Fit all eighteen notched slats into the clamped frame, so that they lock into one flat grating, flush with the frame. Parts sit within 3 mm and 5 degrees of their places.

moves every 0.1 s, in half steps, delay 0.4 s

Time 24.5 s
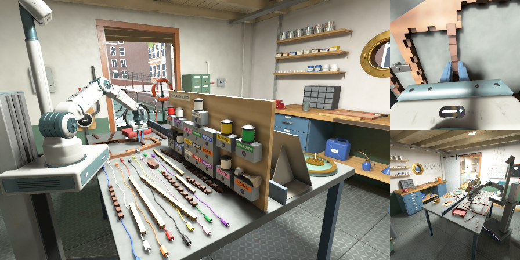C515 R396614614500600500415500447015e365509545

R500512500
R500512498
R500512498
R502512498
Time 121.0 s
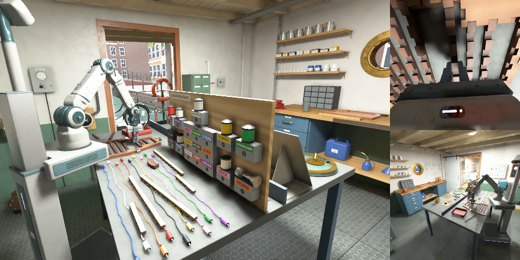C515 R388614609500600500585500553015e362480572

R500514500
R500512502
R500512500
R500510500
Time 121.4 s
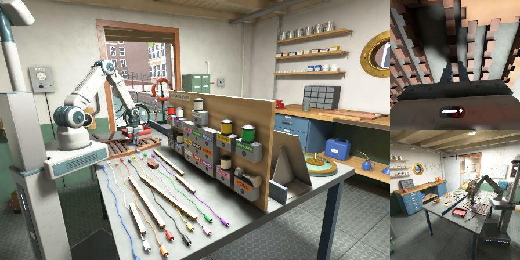C515 R388617609501600499585500553015e362482573

R500500500500500500500
hold
hold
hold
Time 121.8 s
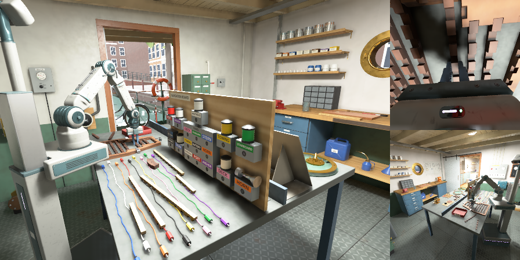C515 R388618609500600501585500553015e364483574

hold
hold
R500500500498500500510
R500500500498500500508
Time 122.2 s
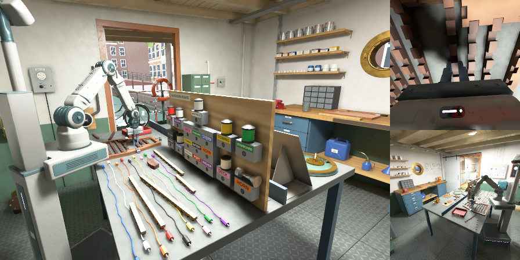C515 R388618609500600501585500553015e364483574

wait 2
R502492500
R502470500
R494444504
R480418512500498500500
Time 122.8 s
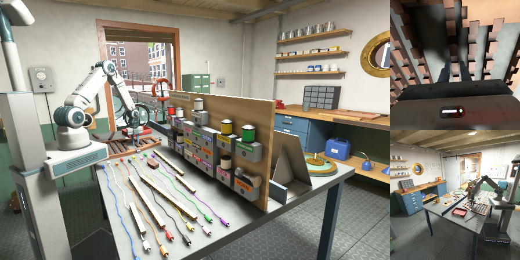C515 R388619609500600500585500553023e363483574

R455414525500498500522
R427428542500496500500
R403454556500496500500
R390478563500496500500
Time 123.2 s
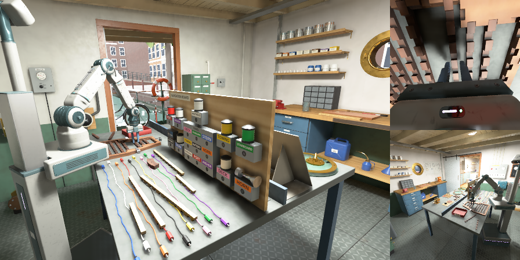C515 R388613609500600500585500553023e361479571

R388492563500496500500
R388500563500494500500e435518526
R388500563500494500500
R386502565500494500500
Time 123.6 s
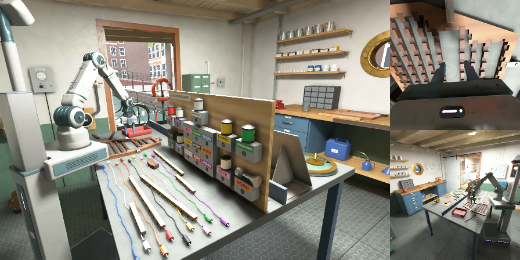C515 R374598617500600500584500555045e350472566

R388500565500494500500
R388502565500494500500
R386500563500494500500
R386500563500494502500
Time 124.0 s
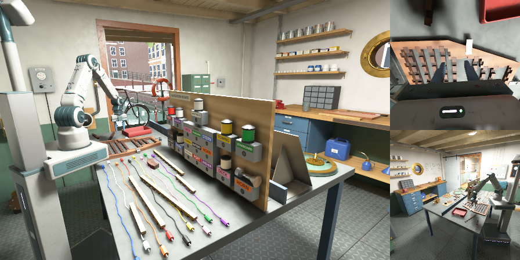C515 R354597628500600500582500557045e337475570

R388500565e443546529
R388502565502496500500
R386502565502494500500
R388500563500494500500
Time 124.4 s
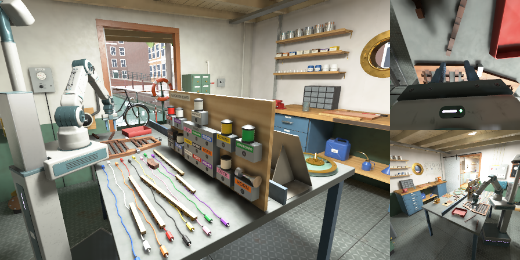C515 R327597643501600499579500561045e325482576

R398500560500496500500
R411500552
R431504540502498502500
R461510525
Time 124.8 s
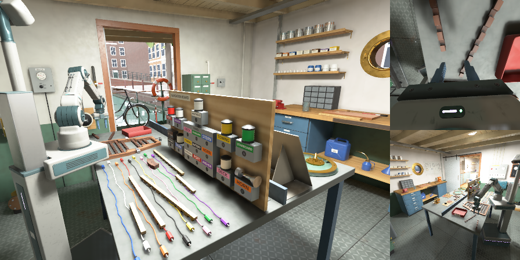C515 R303597656500600500577500564045e313492582

R484514512
R494512502
R498510500
hold
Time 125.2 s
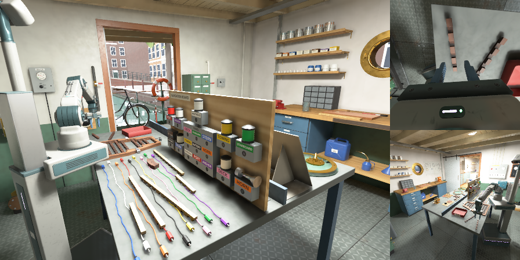C515 R286597665500600499576500565045e305506587

hold
hold
hold
hold
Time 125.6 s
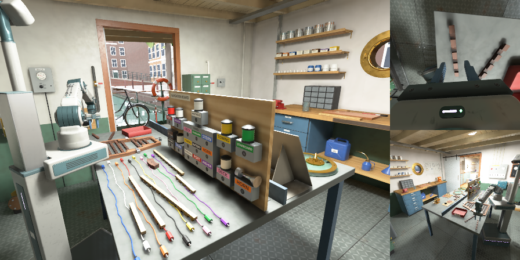C515 R282600668500600500575500566045e305510589

R500520498500498500487
R498544498
R498566498500498498500
R500568500
R500558498500498500500
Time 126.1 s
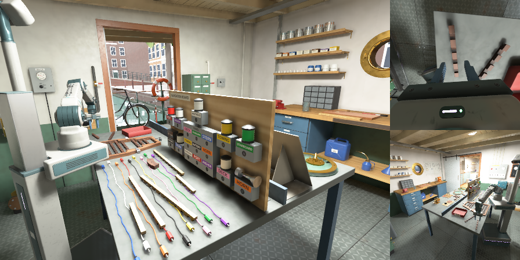C515 R282600668500600500575500566045e305510589

R500542500
R500526500
R500516500
R502508500
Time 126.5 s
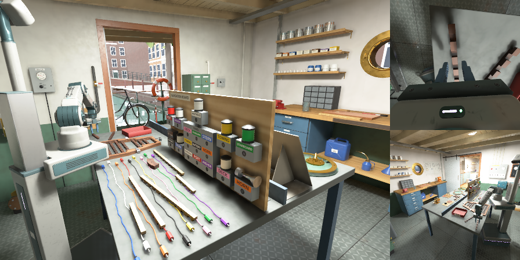C515 R282612667500600500574500567032e304516591

hold
hold
R500498498500500500468
hold
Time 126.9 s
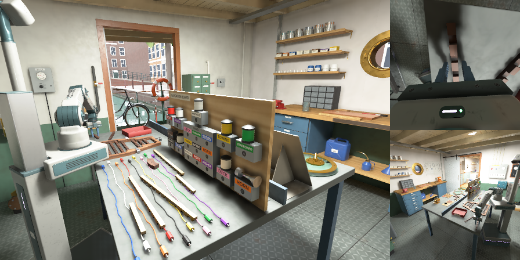C515 R282618667500600500574500567032e303520592

hold
hold
hold
R500500500
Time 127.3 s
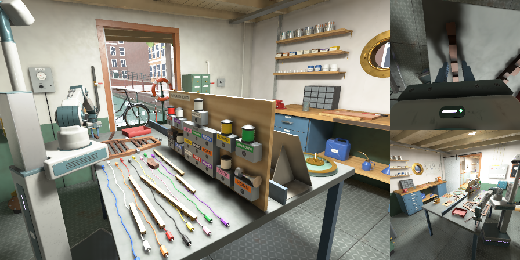C515 R282619667500600500574500567032e304520592

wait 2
R500476500
R504448498
R524422493500502500500e508438480
R552418481
R587438470500504500500
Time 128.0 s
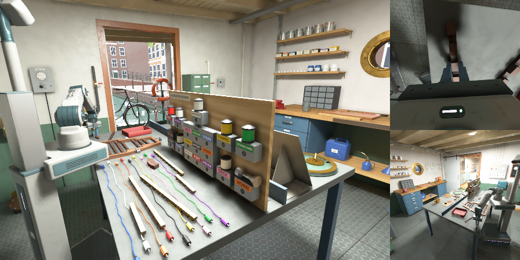C515 R282619667500600500574500567015e304520592

R613468461500504500500
R627490457498504500500
R629496457498504500500
R627498457500506500500
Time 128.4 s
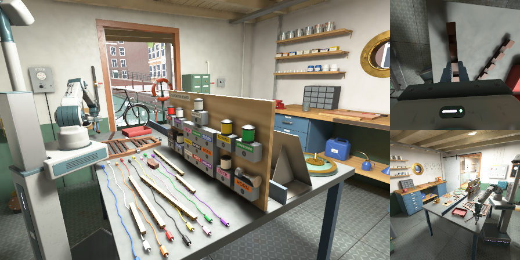C515 R287605666500600500575500567015e306509589

R627498455500506500500e556460483
R627498455500506500500
R627500457
R627500457500504500500
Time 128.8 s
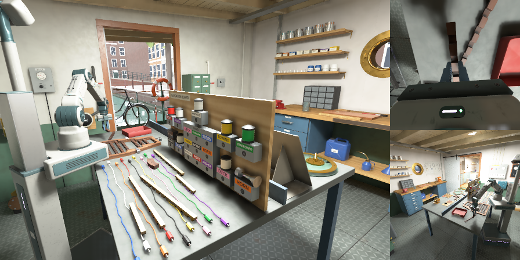C515 R311601658500600500577500564015e318494585

R629500457500506500500
R627500455500506498500
R627498457498506498500
R627498457498506500500
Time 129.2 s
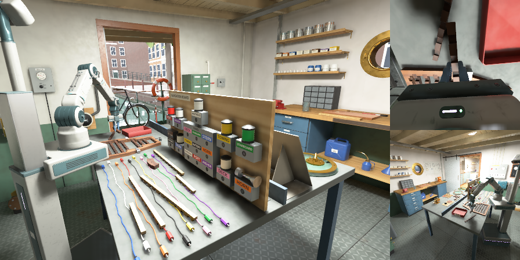C515 R341601648500600500579500561015e331487581

R627500457500506500500e562498486
R627500457500506500500e562500486
R625498457500504500500e564504486
R625500459500504500500
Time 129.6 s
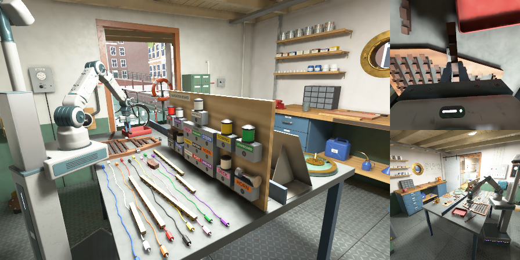C515 R368601640500600500582500558015e345483579

R621506459500504500500
R599522466500504500500
R573540476
R538546487500502498500
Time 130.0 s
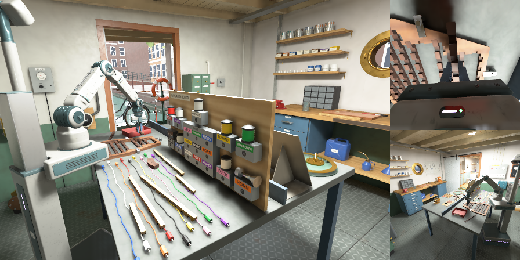C515 R391601632500600500583500555015e359483576

R514538496
R498524500
R498514500
R500508500
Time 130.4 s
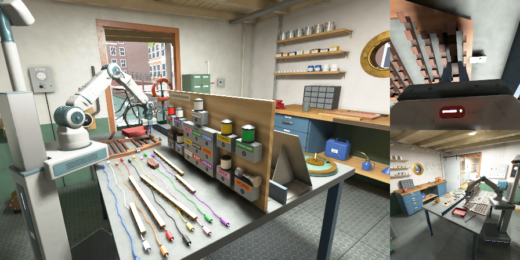C515 R413607625500600499585501553015e371488574

R500504500
hold
hold
hold
